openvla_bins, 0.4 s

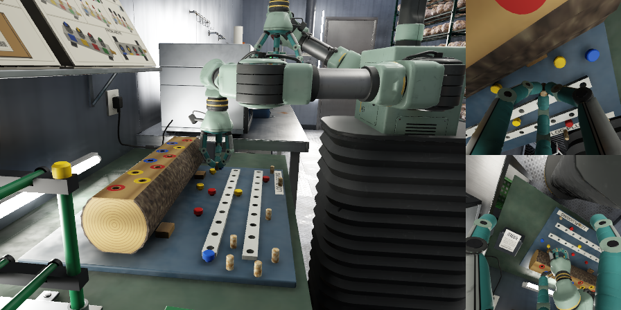R 135 -284 1035, -2 97 26, -10 26 -96, 142, tips 0 -82 147, 71 41 147, -71 41 147. L -46 20 948, -2 97 26, 9 -25 96, 7, tips 0 11 146, 10 -5 146, -11 -6 146. Base. Camera 331, 2 -97 -26

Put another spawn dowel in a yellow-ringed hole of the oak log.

128 128 128 128 128 128 255 128 128 128 128 128 128 128 128 128 95 87 103 127 113 124 0 128 128 128 128 128 128 128 128 128 128 128 128
